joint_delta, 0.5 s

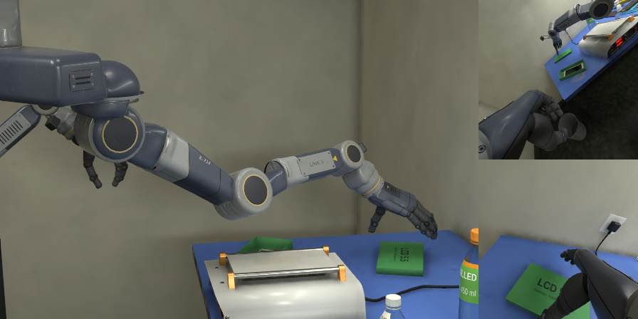R joints 23 64 -24 30 -6 -54 69, 743 -454 72, 34 8 -94, 41 -91 7, 96, tips 20 -19 120, 23 118 119, 4 120 123, -14 118 117, -30 109 99. L joints 65 48 -64 121 70 -86 -13, 410 155 171, 6 -8 -99, -63 77 -11, 24, tips 15 -27 124, 21 -66 125, 4 -66 125, -12 -66 121, -28 -69 109. Torso joints 518. Camera -873 -1229 611, 78 60 -21, 61 -80 -1

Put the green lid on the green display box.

R501503502506502491496500t500500500i500500500m500500500r500500500l499502499 L494512510501509496510499t500500500m500501500l500500500 T489
